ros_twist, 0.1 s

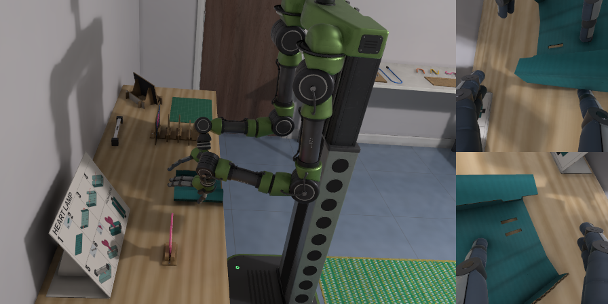R 446 -75 52, 54 46 -71, 84 -31 45, 126, tips 0 -75 146, 12 74 147, -12 74 147. L 439 45 72, 57 -44 -69, -78 -3 -62, 126, tips 0 76 145, 12 -74 147, -12 -74 147. Base. Camera 443 1379 1098, -10 -85 -53, -99 5 10

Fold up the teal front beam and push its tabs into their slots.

right_twist: {linear: {x: 0.000, y: 0.000, z: 0.000}, angular: {x: 0.00, y: 0.00, z: 0.00}}
right_gripper: {position: 0.126}
right_thumb: {thumb_x: 0.000, thumb_y: 0.000, thumb_z: 0.000}
right_index: {index_x: 0.000, index_y: 0.000, index_z: 0.000}
right_middle: {middle_x: 0.000, middle_y: 0.000, middle_z: 0.000}
left_twist: {linear: {x: 0.000, y: -0.036, z: 0.010}, angular: {x: 0.00, y: 0.00, z: 0.00}}
left_gripper: {position: 0.126}
left_thumb: {thumb_x: 0.000, thumb_y: 0.000, thumb_z: 0.000}
left_index: {index_x: 0.000, index_y: 0.000, index_z: 0.000}
left_middle: {middle_x: 0.000, middle_y: 0.000, middle_z: 0.000}
cmd_vel: {linear: {x: 0.000, y: 0.000}, angular: {z: 0.00}}
